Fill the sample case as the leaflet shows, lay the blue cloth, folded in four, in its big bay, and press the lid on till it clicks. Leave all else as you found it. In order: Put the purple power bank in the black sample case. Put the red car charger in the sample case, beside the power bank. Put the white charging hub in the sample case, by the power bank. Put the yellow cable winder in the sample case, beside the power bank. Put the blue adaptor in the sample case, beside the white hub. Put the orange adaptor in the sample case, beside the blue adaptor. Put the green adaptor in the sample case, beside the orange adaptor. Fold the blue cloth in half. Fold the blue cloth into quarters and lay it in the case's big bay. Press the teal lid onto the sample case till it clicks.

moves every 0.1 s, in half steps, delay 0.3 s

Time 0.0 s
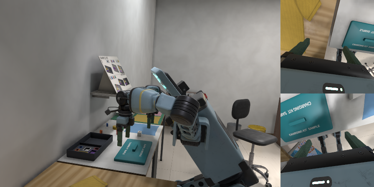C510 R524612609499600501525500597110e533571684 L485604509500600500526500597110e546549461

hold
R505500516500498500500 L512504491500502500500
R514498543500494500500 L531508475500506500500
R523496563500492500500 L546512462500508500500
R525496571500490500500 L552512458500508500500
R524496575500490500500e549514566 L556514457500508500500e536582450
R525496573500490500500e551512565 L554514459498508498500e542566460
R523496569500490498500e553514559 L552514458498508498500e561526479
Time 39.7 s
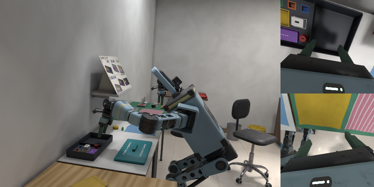C510 R557609772500600500486500599110e614590810 L449631603474596505521500598074e517591547

L547508600502500508500
L539508604502500508500
L530508607502500508500e455492562
L518508607503502510500e454490574
L508510610503502510500e454492582
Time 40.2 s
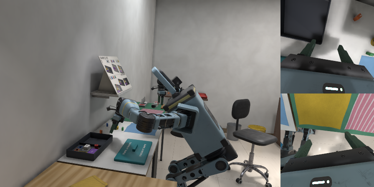C510 R557609772500600500486500599110e614590810 L463632630467594507521500598074e509590555

L498512610502500508500
L488514609502500508500
L479514607503500510500
L471514606503500510500e475504599
L469512594502500508500e483504591
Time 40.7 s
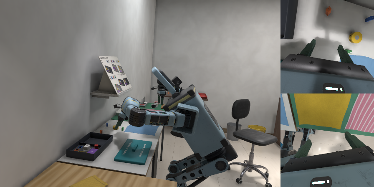C510 R557609772500600500486500599110e614590810 L464635657460591509521500598074e497589579

L474510571502500508500e490504571
L482508545e496502540
L491500518
hold
hold
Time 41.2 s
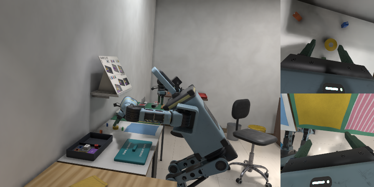C510 R557609773500600500486500599110e613590810 L458639681454588510521500598074e493590600

hold
hold
L502512502
L504522504
L502526504
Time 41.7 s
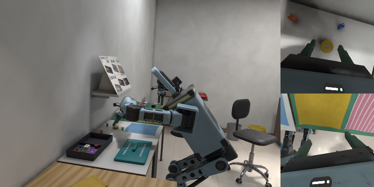C510 R557609772500600500486500599110e614590810 L457639682453588510521500598074e493590600

L500524500
hold
L500504500
hold
L500500500500500500460
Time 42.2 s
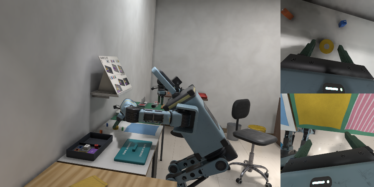C510 R557609772500600500486500599110e614590810 L458644682453588510521500598074e493593600

L500500500500500500460
L500500500500500500460
L500500500500500500460
L500500500500500500460
L500500500500500500490
L498488500502500506490
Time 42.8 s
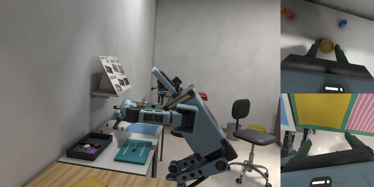C510 R557609772500600500486500599110e614590810 L458644683453588510521500598046e493593601

L496464498503500514490
L495442484505498520500
L494432460505494522500e508464456
L490444430503490516500
L491470404502486504500
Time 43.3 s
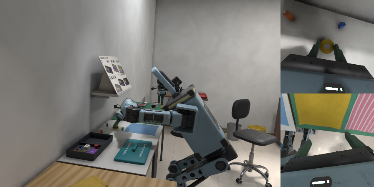C510 R557609772500600500486500599110e614590810 L457639682448584512521500598045e493591598

L490492390502482496500
L490494386500480496500e526496415
L492494386500480496500
L492494386500482496500
L488496388500482494500
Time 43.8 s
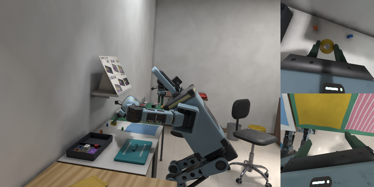C510 R557609772500600500486500599110e614590810 L455629659440580507509498600045e498587577

L484498389500480494500e540500430
L478496389502480496500
L474494391502482496500
L470498391500482496500
L464498392500480496500
